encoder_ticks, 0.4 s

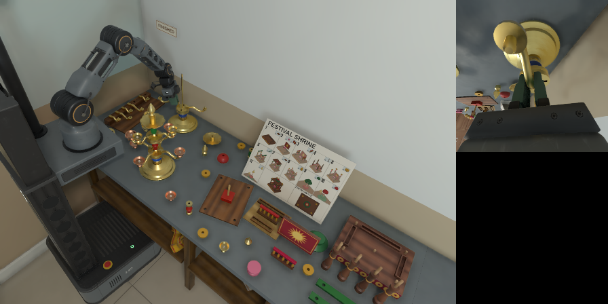R joints -10 48 91 -26 36 86, 586 43 907, 16 -23 -96, 83 56 1, 11. Torso joints 575. Base. Camera -258 -1023 1879, 56 44 -70, 68 -73 9
1936,2597,3089,1757,2455,3025,11,575,0,0,2048

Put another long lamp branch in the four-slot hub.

1937,2609,3086,1754,2447,3029,8,575,0,0,2048
